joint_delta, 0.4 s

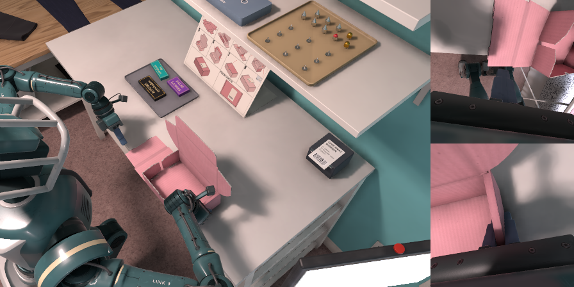R joints 81 50 -101 125 45 -74 83, 447 -170 824, 49 0 -87, 2 -100 1, 9. L joints 69 78 -78 125 102 -61 41, 359 216 874, 6 -51 -86, -2 -86 51, 0. Torso joints 331. Base. Camera 138 -610 1965, 36 45 -81, 79 -62 0

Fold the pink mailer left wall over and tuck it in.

R494498495498486500507496 L376560448448599688351500 B500500500
